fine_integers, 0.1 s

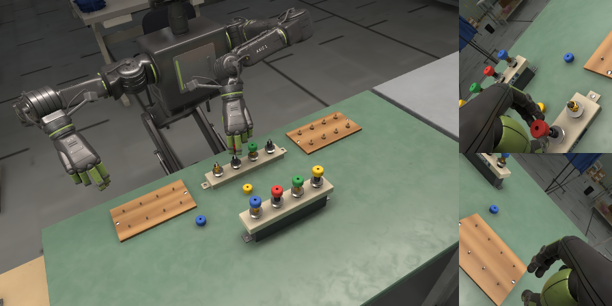R 401 -464 147, -1 0 -100, 99 15 -1, 25, tips 15 27 125, 23 66 125, 6 67 125, -10 41 66, -21 38 59. L 475 -103 101, 0 0 -100, -90 44 0, 19, tips 15 -28 124, 24 -63 125, 5 -62 125, -10 -43 56, -22 -42 51. Base. Camera 1113 -468 743, -65 35 -67, 55 83 -10
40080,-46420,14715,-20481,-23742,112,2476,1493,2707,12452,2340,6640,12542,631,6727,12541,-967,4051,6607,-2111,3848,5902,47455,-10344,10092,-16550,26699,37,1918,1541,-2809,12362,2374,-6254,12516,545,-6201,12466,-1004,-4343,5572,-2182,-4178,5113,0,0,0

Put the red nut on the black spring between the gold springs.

40082,-46419,14716,-20485,-23739,116,2472,1485,2721,12452,2342,6633,12543,627,6809,12543,-970,4054,6596,-2088,3851,5906,47492,-10360,9931,-16545,26709,34,443,1678,-4347,11933,2284,-5382,12303,537,-5468,12178,-1017,-4374,5553,-2142,-4176,5111,-9,6,4
